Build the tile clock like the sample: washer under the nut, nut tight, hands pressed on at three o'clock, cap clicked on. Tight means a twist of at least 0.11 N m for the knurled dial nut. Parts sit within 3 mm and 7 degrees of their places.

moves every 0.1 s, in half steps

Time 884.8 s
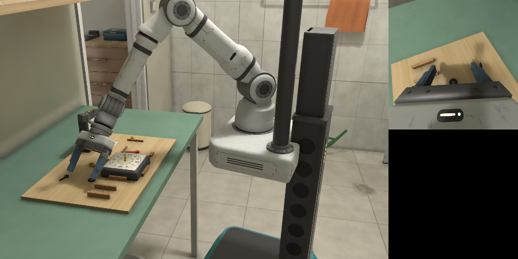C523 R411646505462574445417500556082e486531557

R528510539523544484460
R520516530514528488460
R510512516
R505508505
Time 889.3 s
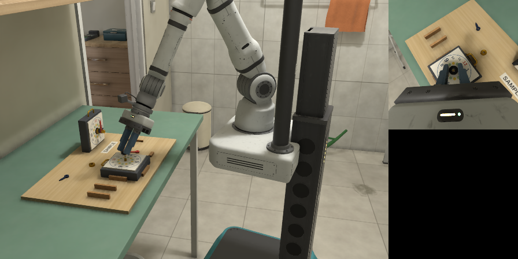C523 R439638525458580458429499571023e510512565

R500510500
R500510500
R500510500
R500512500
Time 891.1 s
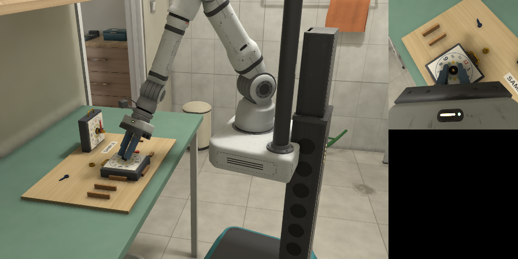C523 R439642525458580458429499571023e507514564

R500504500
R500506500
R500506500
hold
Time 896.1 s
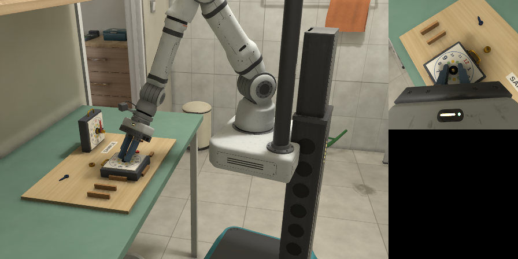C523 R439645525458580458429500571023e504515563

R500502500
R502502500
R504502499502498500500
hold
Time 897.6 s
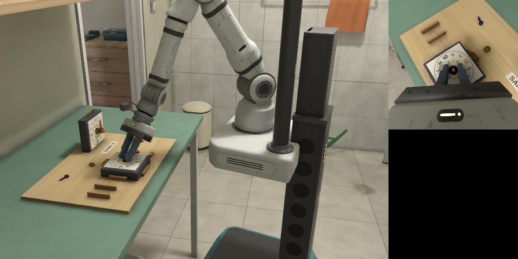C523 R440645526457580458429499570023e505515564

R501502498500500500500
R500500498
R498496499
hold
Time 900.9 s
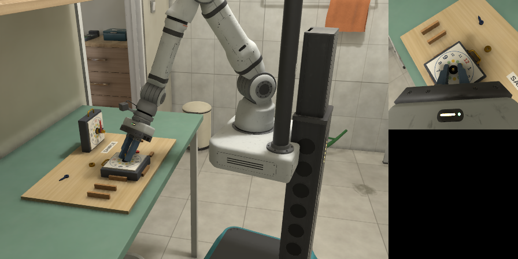C523 R440645526458580457429500571021e504515564

R502504500
hold
R501502498
R499502496
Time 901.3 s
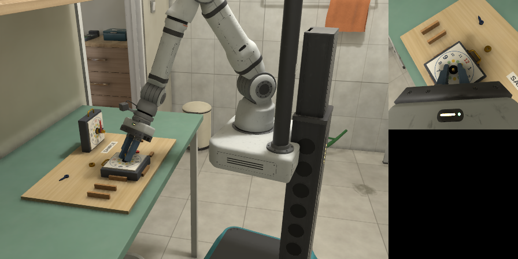C523 R440645526458580458429500571021e505515563

R499502494
R498502492
R496502493
hold
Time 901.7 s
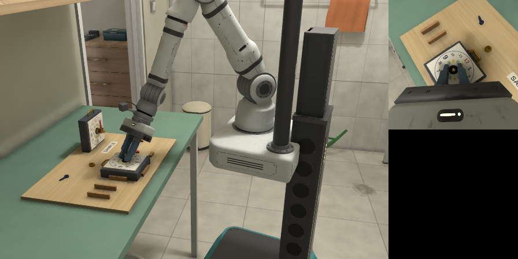C523 R440645525458581458429500571021e505515563

R495502497498500500500
R496502499
R498502500
R499502502500502500500
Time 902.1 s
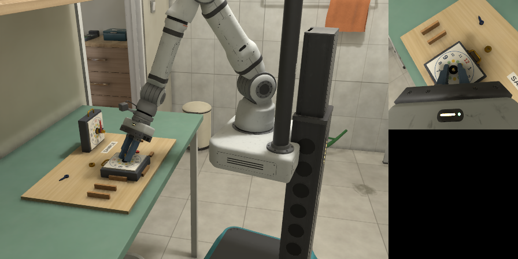C523 R440645525458580458429501571021e504515563

R501502504
hold
R502502501500500500500
hold
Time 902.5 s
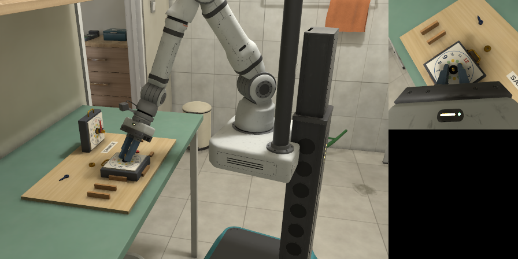C523 R440645526458580458430500571021e505515563

hold
R500504500
R498504500
R496502501
hold
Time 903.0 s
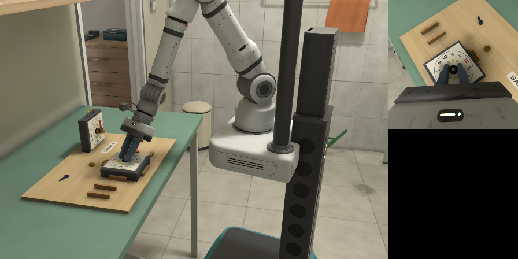C523 R440645526458580458430500571021e504515563

R495502503
R493502504
R493502506
R495502505
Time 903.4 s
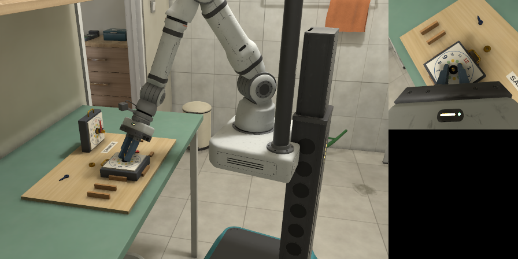C523 R439645526458580457430501571021e504515564

R499502504
R500502502502498500500
R502502501
R502502500500498500500
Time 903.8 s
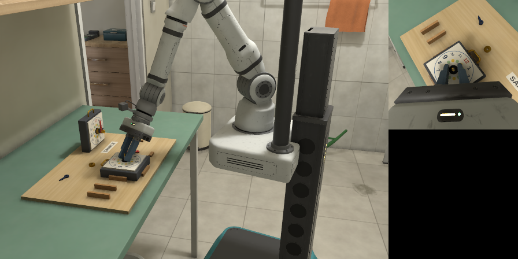C523 R439645526458580457429500570021e504515564

hold
R501502498
hold
hold
R500504502
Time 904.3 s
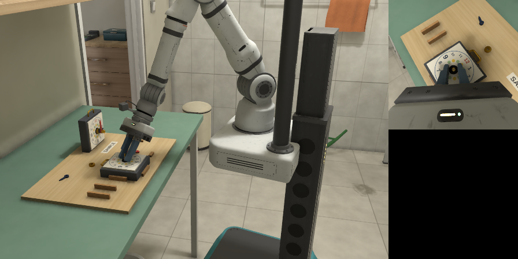C523 R440645526458580457429500570021e504515564

R503502503
hold
R504504501
R504502501502500500500
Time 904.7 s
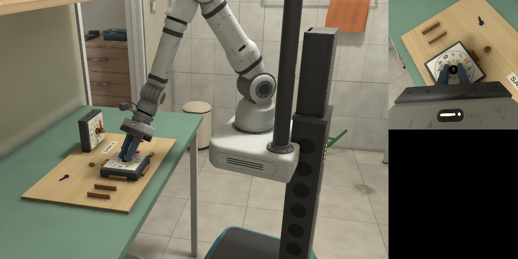C523 R440645526458580457429501570021e504515564

hold
R505504503
R507504502500504498500
R506502501501502498500
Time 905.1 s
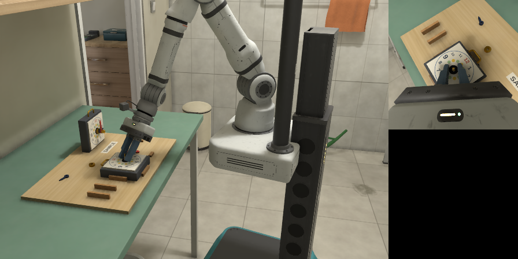C523 R440645526457580457429500571021e504515564

R506502501501498498500
R504500499
R502496500
R500496500
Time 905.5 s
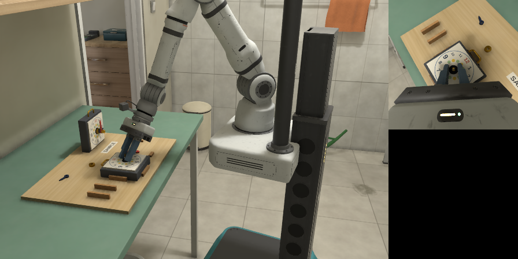C523 R440645526458580457429501570021e505515564

R498498500
R498502500500502500500
hold
R500504500
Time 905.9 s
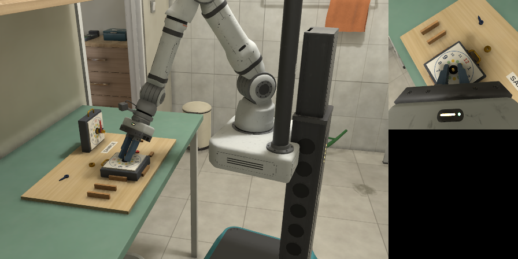C523 R439645526458580458429501571021e504515564

hold
R500504500
hold
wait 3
R502502500500498500500
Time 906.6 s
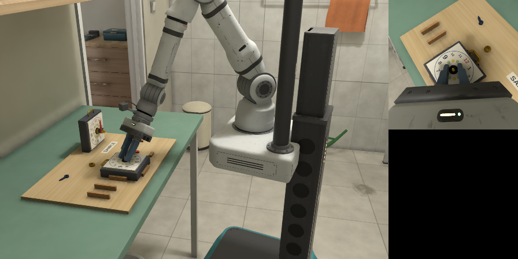C523 R439645526458580457429500571021e504515564

R500502498500494500500
R500502500500498500500
R498502500500504500500
R498502500502508500500
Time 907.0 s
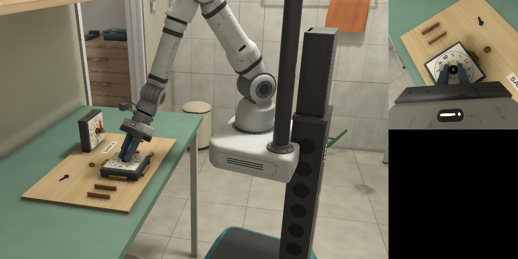C523 R439645526458580457429500571021e504515564

R500504502
R500502500500496500500
R500502500500492498500
R500502502
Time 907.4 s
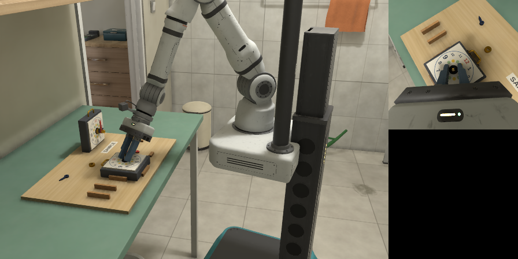C523 R439645526459580457428500569021e504515564

R499504502500502500500
R500502502500508500500
hold
R500502502500498500500
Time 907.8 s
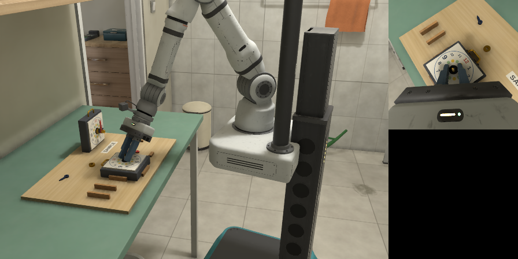C523 R439645526458580458430500572021e505515563

R502504501500492500500
R504502501
R502502500502502500500
R500504498500506500500
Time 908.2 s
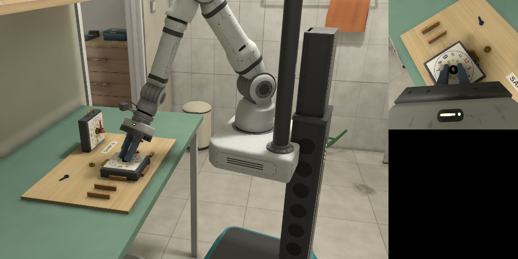C523 R440645526458580458429500570021e504515564

R501502498500506498500
R501502498500500498500
R500504498500494500500
R497502497500494500500
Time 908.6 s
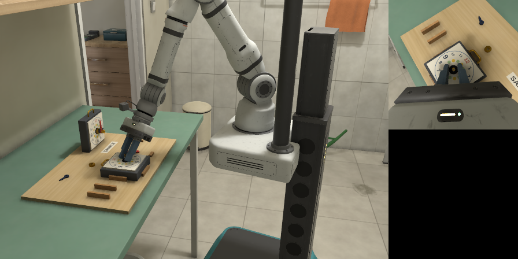C523 R440645526458580457428500570021e504515564

hold
R496502499500504500500
R496502501500508500500
R496502501500504500500
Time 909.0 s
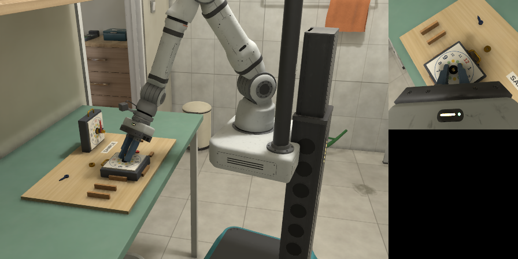C523 R439645525458580458430500572021e504515563

R496502501500496500500
R497502503500492500500
R497502503500496500500
R497502505500504500500
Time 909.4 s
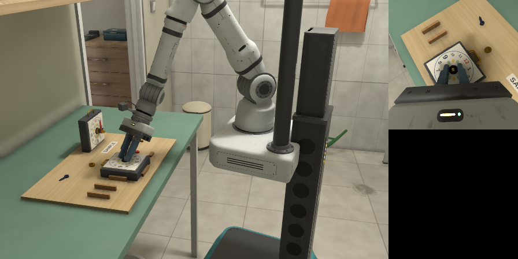C523 R439645526459580457428501569021e504516564

R499502504500508500500
hold
R501502504500500500500
R502500501
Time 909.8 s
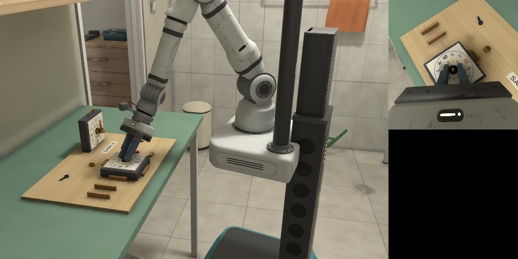C523 R439645526458580457429501571021e504515564

R502496501502498500500
R502496500
hold
hold
R500500500500500500513
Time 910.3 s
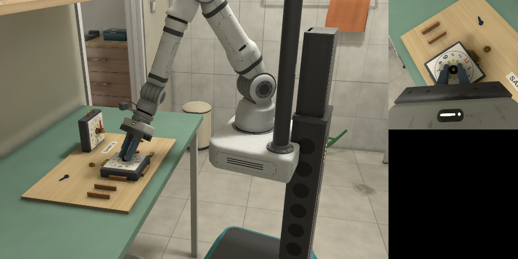C523 R440644526458580458429500570021e505515564

hold
hold
hold
hold
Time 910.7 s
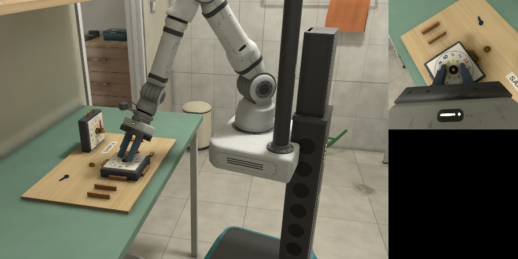C523 R440644526458580458429500570034e505515564

R500492500
R500482500
R498474499502494500500
R492474500503488497500
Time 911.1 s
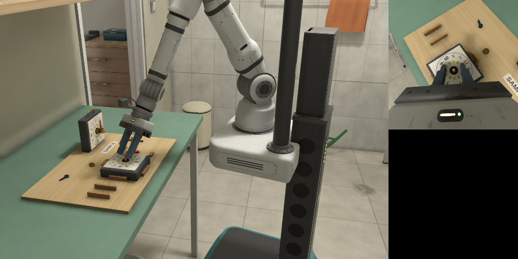C523 R439641525460581457427500568034e507514565

R488478501507484494500
R484484504510480491500
R483488504512472491500
R479492507516466488500
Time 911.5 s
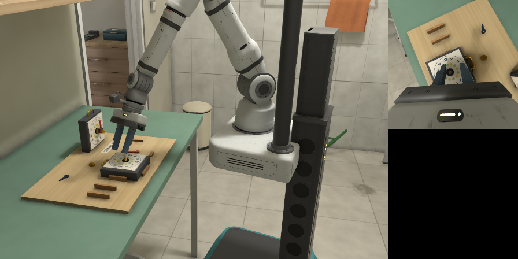C523 R436637526472586457417500555034e507513566

R477494508520458489500
R473496509526444490500
R468498514533432490500
R463502517535424493500
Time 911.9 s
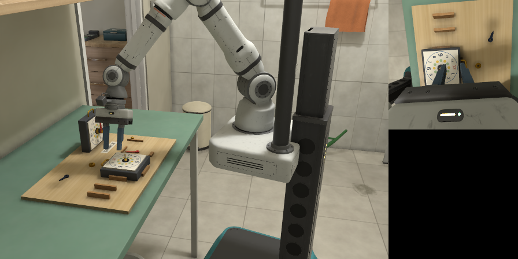C523 R430636528494595469401499517034e501517565

R463504517534420498500
R465506517532416503500
R463508517529416508500
R461514516521416509500
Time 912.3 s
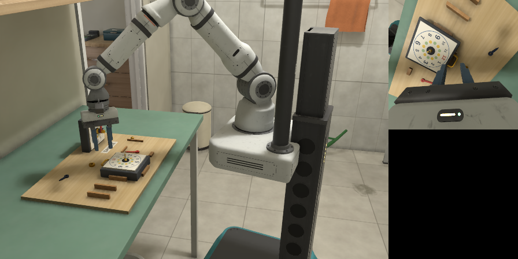C523 R423638531503599488406499465034e492525560

R460520514517414510500
R460528514513414509500
R462534511508418508500
R467542510503436505500
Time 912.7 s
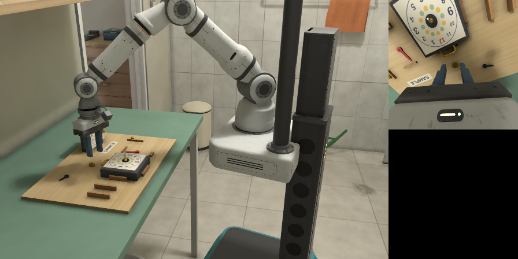C523 R415643534500600499443500418034e486531558

R473542509500456502500
R485532506500478500500
R490520502
hold
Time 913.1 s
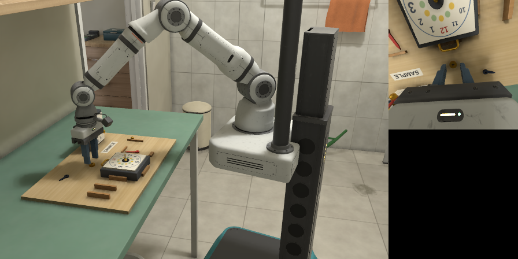C523 R411650535500600500462500408034e482536557

hold
hold
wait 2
R500510500
R500520500
